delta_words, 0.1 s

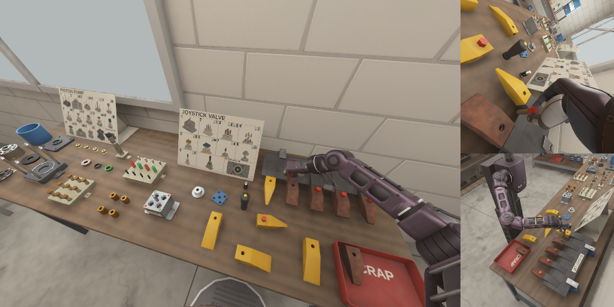R 243 512 378, 9 94 33, -97 0 26, 5, tips 12 27 104, 13 50 105, 6 38 52, -8 36 46, -18 36 42. Base. Camera 651, 0 71 70, 100 0 0

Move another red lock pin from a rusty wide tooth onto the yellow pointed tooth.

R left 43 down 6 away 13 tipaway 0 close 5t501507498i501492498m500500500r500500500l500500500 B500500500
